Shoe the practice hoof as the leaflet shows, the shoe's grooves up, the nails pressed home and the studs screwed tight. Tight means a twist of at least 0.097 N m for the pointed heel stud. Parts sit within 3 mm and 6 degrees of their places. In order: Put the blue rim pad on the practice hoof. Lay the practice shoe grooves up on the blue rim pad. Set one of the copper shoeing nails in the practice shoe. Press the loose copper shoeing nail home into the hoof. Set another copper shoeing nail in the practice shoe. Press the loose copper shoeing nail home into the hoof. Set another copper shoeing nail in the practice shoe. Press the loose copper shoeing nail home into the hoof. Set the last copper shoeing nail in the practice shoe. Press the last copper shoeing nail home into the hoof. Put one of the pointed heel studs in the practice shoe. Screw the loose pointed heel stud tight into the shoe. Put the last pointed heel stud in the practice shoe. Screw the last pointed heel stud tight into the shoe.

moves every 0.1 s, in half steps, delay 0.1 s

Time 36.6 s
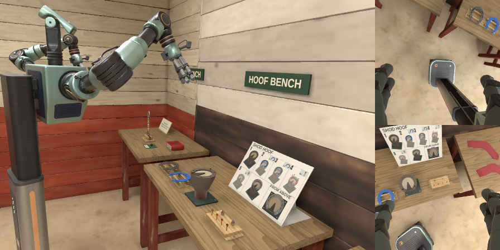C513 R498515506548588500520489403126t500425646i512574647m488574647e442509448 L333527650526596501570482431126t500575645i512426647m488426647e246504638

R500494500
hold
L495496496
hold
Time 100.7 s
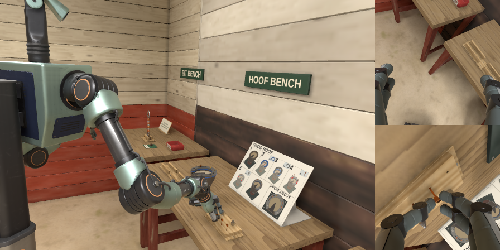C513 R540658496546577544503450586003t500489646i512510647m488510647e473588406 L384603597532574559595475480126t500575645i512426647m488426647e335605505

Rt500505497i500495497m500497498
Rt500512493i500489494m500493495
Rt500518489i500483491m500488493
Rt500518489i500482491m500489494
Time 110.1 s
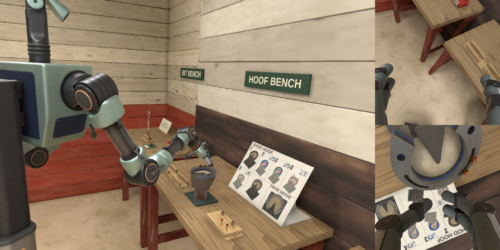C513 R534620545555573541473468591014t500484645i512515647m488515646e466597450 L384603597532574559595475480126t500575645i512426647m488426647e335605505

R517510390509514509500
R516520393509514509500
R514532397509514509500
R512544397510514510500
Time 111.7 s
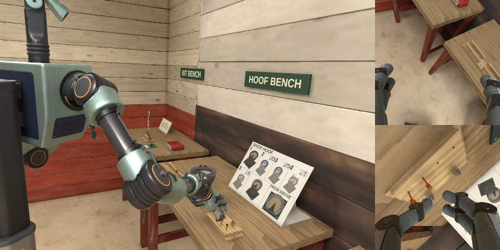C513 R543650487553574541505450586014t500484645i512516647m488515646e479578397 L384603597532574559595475480126t500575645i512426647m488426647e335605505

R499510498499500503500
R502522499499498507500
R502528499499498507500
R500526500501498506500
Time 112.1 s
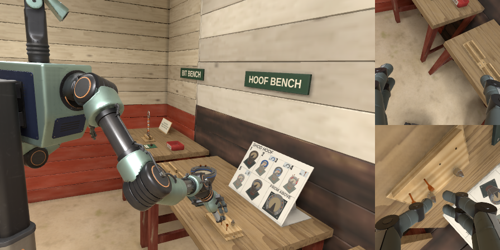C513 R544653487551576541505450586014t500484645i512516647m488515646e478579398 L384603597532574559595475480126t500575645i512426647m488426647e335605505

R498522501
R497514499
R496508497
R497500499
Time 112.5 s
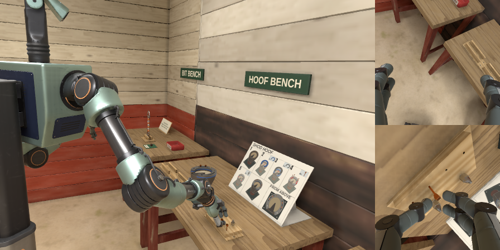C513 R544658487549577541506450586014t500484645i512516647m488515646e476582400 L384603597532574559595475480126t500575645i512426647m488426647e335605505

hold
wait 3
Rt500504501i500494500m500496501
hold
Rt500505500i500494500m500495500
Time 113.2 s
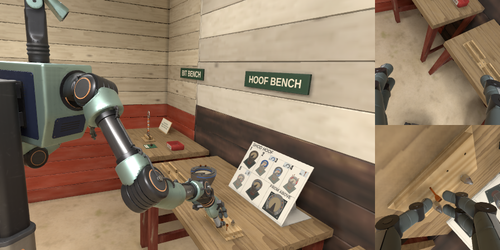C513 R544658487549577541506450586013t500484645i512515647m488514647e476583400 L384603597532574559595475480126t500575645i512426647m488426647e335605505

Rt500506500i500494500m500494500
Rt500506500i500494500m500494500
Rt500503500i500499500m500494500
Rt500507496i500493496m500495497
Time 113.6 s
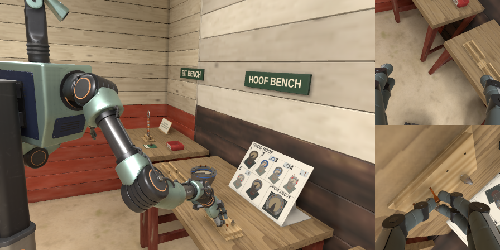C513 R544658487549577541506450586001t500490646i512509648m488508647e476582400 L384603597532574559595475480126t500575645i512426647m488426647e335605505

Rt500514492i500486493m500491494
Rt500520488i500481490m500488492
Rt500518490
R497488499i500481491m500491496
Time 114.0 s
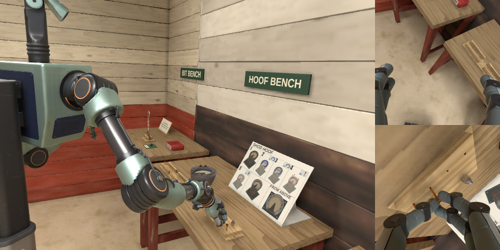C513 R544658487549577541506450586000t500494644i512509647m488501643e476583400 L384603597532574559595475480126t500575645i512426647m488426647e335605505

R499472498
R500446504
R498422517
R493410538
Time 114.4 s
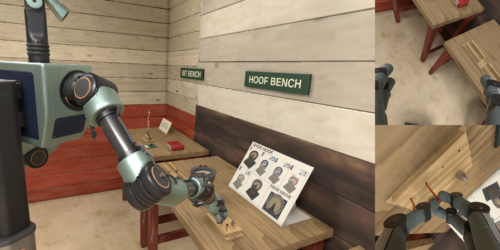C513 R544653487549577541506450586000t500494644i512509647m488500643e479579398 L384603597532574559595475480126t500575645i512426647m488426647e335605505

R488414561499500498500
R482426576
R480432584501500497500
R481434586500500496500i500480490
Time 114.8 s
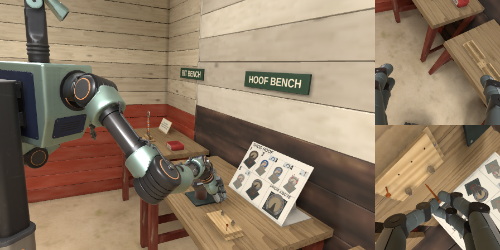C513 R542636498549577541506450586000t500494644i512509647m488500643e484577402 L384603597532574559595475480126t500575645i512426647m488426647e335605505

R479436587
R479438587501502497500
R480442588503502496500
R479452591502500495500
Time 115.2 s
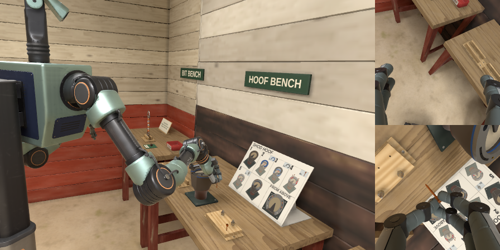C513 R539624516551576541505450586000t500494644i512508647m488500643e479589419 L384603597532574559595475480126t500575645i512426647m488426647e335605505

R478468597
R480484593501500497500
R484496575t500516492
R488502550
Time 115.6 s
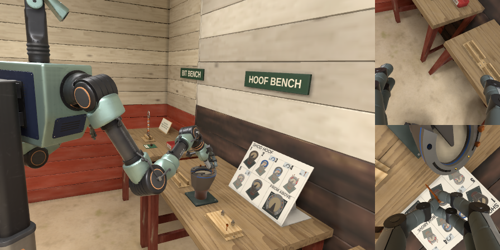C513 R535617536553574541504449586000t500494644i512508647m488500643e470596443 L384603597532574559595475480126t500575645i512426647m488426647e335605505

hold
R497498504
hold
hold
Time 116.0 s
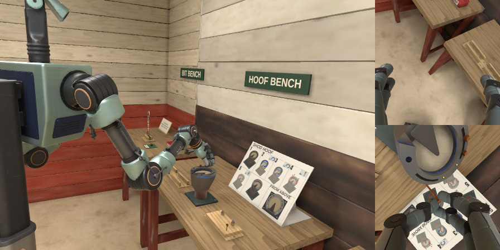C513 R534617542553574541504449586000t500494644i512508647m488500643e467597451 L384603597532574559595475480126t500575645i512426647m488426647e335605505

R499504498
R499510498501500502500
R498512496502500504500
R498510496i500479489
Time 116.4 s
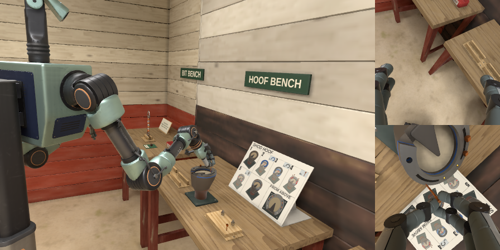C513 R534618542553574542504449586000t500494644i512508647m488500643e467597450 L384603597532574559595475480126t500575645i512426647m488426647e335605505

R499508498503500501500
R497506499
R497506499
R497508499
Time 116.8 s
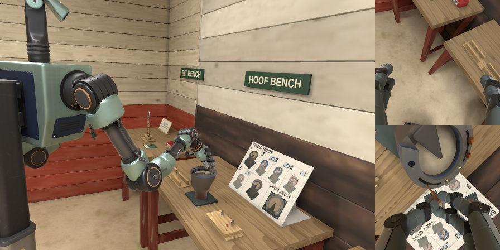C513 R534621542552574543505448585000t500494644i512508647m488500643e467597449 L384603597532574559595475480126t500575645i512426647m488426647e335605505

R499506498
hold
hold
hold
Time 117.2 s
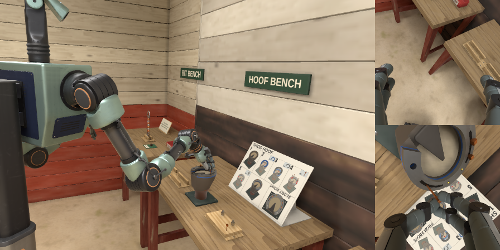C513 R534622542552574543505448585000t500494644i512508647m488500643e466597449 L384603597532574559595475480126t500575645i512426647m488426647e335605505

R497502499
R497506499
R497512499
R499514498
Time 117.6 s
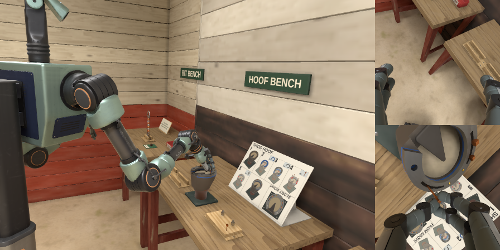C513 R534623542552574543505448585000t500494644i512508647m488500643e466598449 L384603597532574559595475480126t500575645i512426647m488426647e335605505

R498514496
R498512496
hold
hold
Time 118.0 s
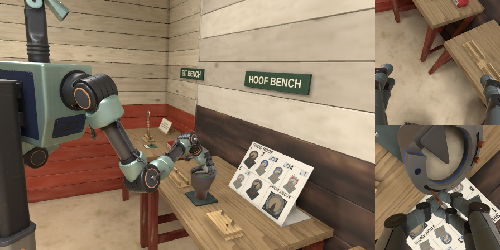C513 R533626542552574543505447585000t500494644i512508647m488500643e465598449 L384603597532574559595475480126t500575645i512426647m488426647e335605505

hold
Rt500512494i500483492m500494497
Rt500504498i500494498m500498499
R499498498t500499500i500501500m500501500
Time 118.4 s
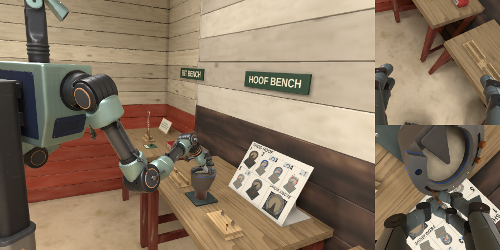C513 R534626542552574543505448585000t500494644i512509647m488500643e465598449 L384603597532574559595475480126t500575645i512426647m488426647e335605505

R499496498t500498500i500502500m500502500
R500488500495496496500t500497500i500503500m500503500
R498482501491488491500t500496500i500503500m500504500
R497478499486480487500t500492500i500505499m500510501
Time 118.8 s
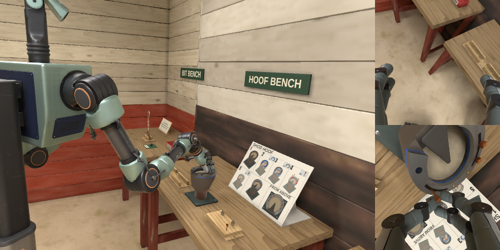C513 R534625542552574542502449586000t500490645i512512647m488503644e465598449 L384603597532574559595475480126t500575645i512426647m488426647e335605505

R500478496481474483500m500510502
R504482491478472480500t500496501i500502500m500509503
R508488486478472480500
R509496484481476483500m500503501
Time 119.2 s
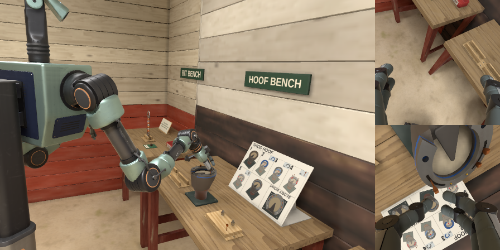C513 R534622541554573542481462591014t500484645i512516647m488513646e466598449 L384603597532574559595475480126t500575645i512426647m488426647e335605505

R507502484485480485500
R503508489
R500512496498496496500
R499516498
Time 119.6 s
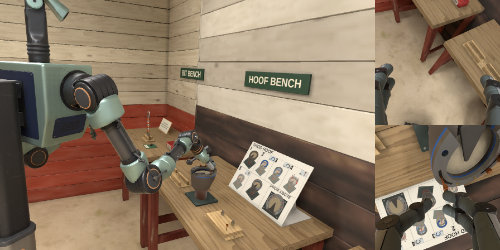C513 R536622539555572542468472590014t500484646i512516647m488515646e467598446 L384603597532574559595475480126t500575645i512426647m488426647e335605505

R497522499i500499499
R498526496
R498528496
R498528496
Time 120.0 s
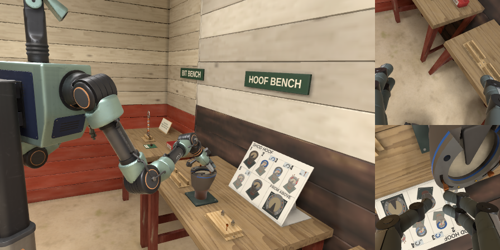C513 R536625539555572543467472590015t500484646i512517646m488515646e466598446 L384603597532574559595475480126t500575645i512426647m488426647e335605505

R498528496i500498500
R498528496
R497532495i500498501
Ri500498501
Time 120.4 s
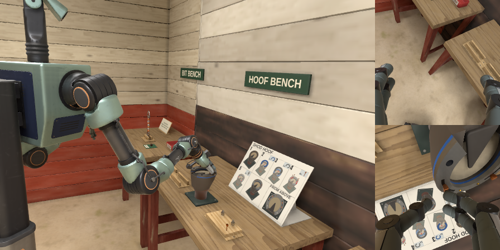C513 R536627540556571544467471590015t500484646i512516646m488515646e466598446 L384603597532574559595475480126t500575645i512426647m488426647e335605505

hold
hold
R500496491i500497502
R501466481
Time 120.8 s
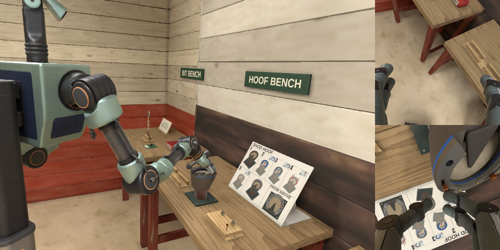C513 R536627539556571544467470590015t500484646i512517646m488515646e466598446 L384603597532574559595475480126t500575645i512426647m488426647e335605505

R508458452499504503500
R515472419505508504500i500500499
R514500397507512508500
R516520396509514509500
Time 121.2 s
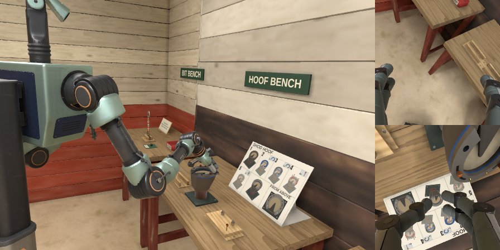C513 R538622528555573542471470591014t500484646i512514647m488515646e471596436 L384603598532574559595475480126t500575645i512426647m488426647e335605505

R516538400510516510500
R517544406512516509500
R515544412513518511500
R515546407513518511500
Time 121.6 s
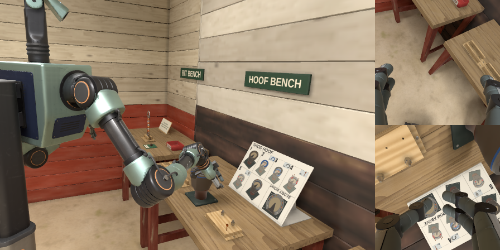C513 R542630508554573541484461591014t500484646i512515647m488515646e479586413 L384603597532574559595475480126t500575645i512426647m488426647e335605505

R515544407510516510500
R513546404510516510500
R514548408509514509500
R514552413508514507500
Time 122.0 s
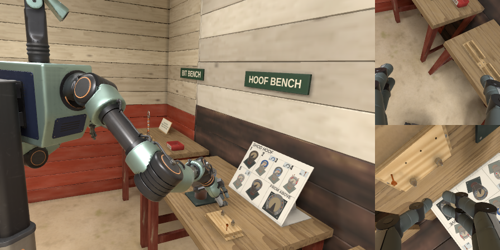C513 R545639489553574541498453588014t500484646i512515647m488515646e485572397 L384603597532574559595475480126t500575645i512426647m488426647e335605505

R510550435506510506500
R503544464505506504500
R499526487
hold
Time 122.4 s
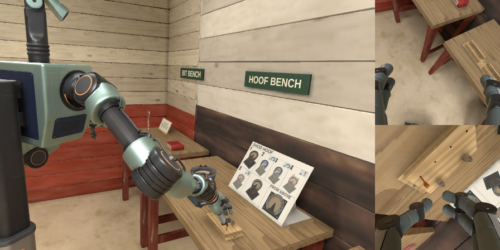C513 R547650478553574541505449586014t500484646i512515647m488515646e485567392 L384603597532574559595475480126t500575645i512426647m488426647e335605505

hold
hold
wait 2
R499510498499500503500
R502522499499498507500
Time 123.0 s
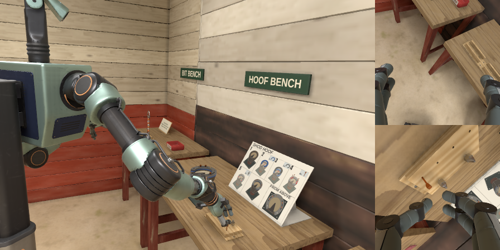C513 R548650478553574541505450586014t500484646i512515647m488515646e484569392 L384603597532574559595475480126t500575645i512426647m488426647e335605505

R503530501500496509500
R501526502499496507500
R497522499
R496514497
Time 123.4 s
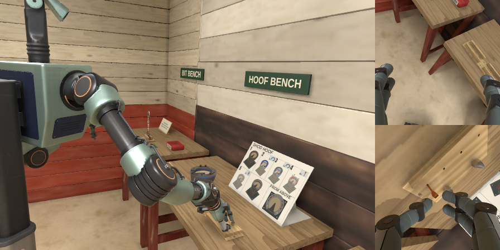C513 R548656478548577541506450587014t500484646i512515647m488515646e482573395 L384603597532574559595475480126t500575645i512426647m488426647e335605505

R497506499
hold
R497498499
hold
Rt500505500i500496500m500496500
Ri500495500m500495500
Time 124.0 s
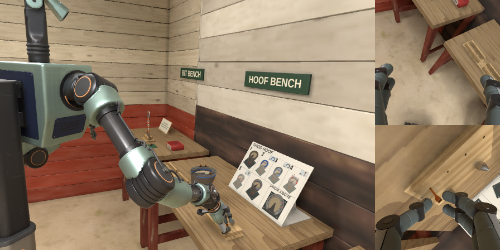C513 R548658478548577541506450587014t500484646i512515647m488515646e480576396 L384603597532574559595475480126t500575645i512426647m488426647e335605505

Rt500505500i500495500m500495500
Rt500505500i500495500m500495500
Rt500505500i500495500m500495500
Rt500503500i500498500m500495500
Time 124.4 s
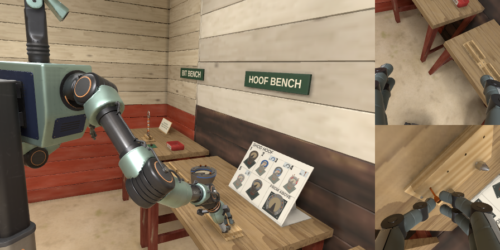C513 R548658478548577541506450587003t500489646i512510647m488510647e480576396 L384603597532574559595475480126t500575645i512426647m488426647e335605505

Rt500504498i500496498m500498499
Rt500512494i500490495m500493496
Rt500518489i500484492m500488493
Rt500519489i500483492m500488494
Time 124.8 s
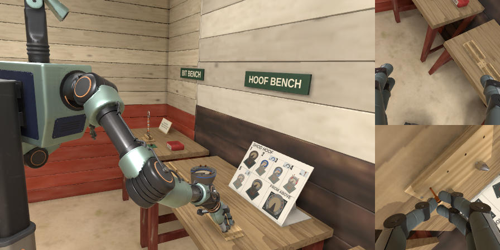C513 R548658478548577541506450587000t500493645i512509647m488503645e480576396 L384603597532574559595475480126t500575645i512426647m488426647e335605505

R497494499i500482491
R499478498t500516491i500481491
R500458500
R499432514
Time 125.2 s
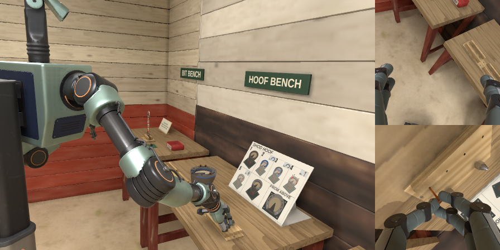C513 R548657478548577541506450587000t500495644i512509647m488501643e481574395 L384603597532574559595475480126t500575645i512426647m488426647e335605505

R497416531
R492416557
R487428576
R484436591501500497500
